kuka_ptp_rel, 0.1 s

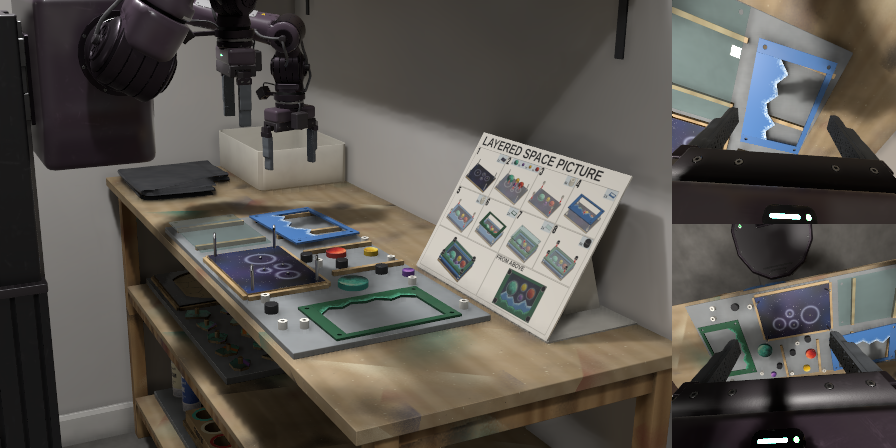R joints 151 10 -112 122 -46 44 -146, 310 20 332, 0 0 -100, 10 99 0, 110. L joints 104 48 -116 84 -76 11 50, 537 321 166, 0 0 -100, 96 27 0, 110. Torso joints 787. Base. Camera -228 -1536 609, 41 87 -28, 90 -43 0

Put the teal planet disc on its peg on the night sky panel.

R: PTP_REL {A1 -2.56, A2 0.31, A3 -1.01, A4 -0.05, A5 -1.17, A6 -2.57, A7 7.46}
R: GRIP(70.0)
L: PTP_REL {A1 0.01, A2 0.02, A3 0.07, A4 0.28, A5 -0.02, A6 -0.10, A7 0.20}
L: GRIP(70.0)
